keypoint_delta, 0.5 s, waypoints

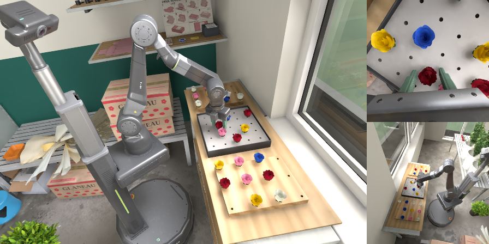R 98 684 809, 7 99 9, 79 0 -62, 52. Base. Camera 751, -8 62 78, 99 12 0

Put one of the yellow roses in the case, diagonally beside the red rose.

R498447523501500500501500500 B500500500
